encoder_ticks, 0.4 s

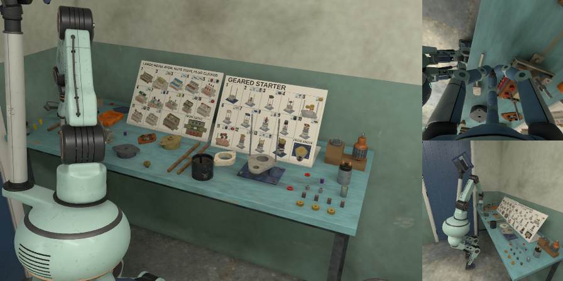R joints -50 21 111 -12 42 66, 272 343 53, 0 0 -100, 99 -14 0, 8, tips 0 -11 146, 10 6 147, -11 6 146. Torso joints 181. Base. Camera -873 -811 783, 81 38 -44, 43 -90 1
1484,2283,3313,1912,2526,2803,8,0,-11,146,10,6,147,-11,6,146,181,0,0,2048

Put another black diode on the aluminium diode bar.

1482,2277,3308,1914,2538,2802,0,0,-3,142,1,1,141,0,0,140,181,0,0,2048
